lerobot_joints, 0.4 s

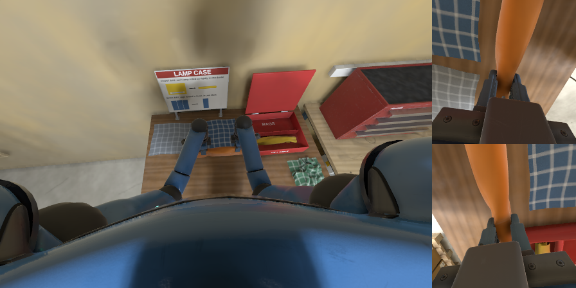R joints -7 5 102 1 -111 -83, 445 -167 155, -7 1 -100, 100 0 -7, 24. L joints -26 12 94 2 -110 -64, 446 31 156, -8 1 -100, -100 0 8, 24. Torso joints 833. Base. Head -6 63. Camera 94 -6 919, 45 -5 -89, -10 -99 0
{"right_j1.pos": -7.0, "right_j2.pos": 5.1, "right_j3.pos": 102.2, "right_j4.pos": 1.1, "right_j5.pos": -111.3, "right_j6.pos": -82.5, "right_grip.pos": 26, "left_j1.pos": -26.0, "left_j2.pos": 11.6, "left_j3.pos": 94.1, "left_j4.pos": 1.6, "left_j5.pos": -109.7, "left_j6.pos": -63.8, "left_grip.pos": 26, "t1.pos": 833.1, "forward.pos": 0.0, "left.pos": 0.0, "turn_left.pos": 0.0, "pan.pos": -5.8, "tilt.pos": 62.9}

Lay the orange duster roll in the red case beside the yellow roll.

{"right_j1.pos": -4.8, "right_j2.pos": 8.1, "right_j3.pos": 99.5, "right_j4.pos": 0.7, "right_j5.pos": -110.6, "right_j6.pos": -84.3, "right_grip.pos": 17, "left_j1.pos": -26.4, "left_j2.pos": 15.3, "left_j3.pos": 89.9, "left_j4.pos": 1.2, "left_j5.pos": -108.1, "left_j6.pos": -63.5, "left_grip.pos": 18, "t1.pos": 833.1, "forward.pos": 0.0, "left.pos": 0.0, "turn_left.pos": 0.0, "pan.pos": -5.9, "tilt.pos": 62.9}
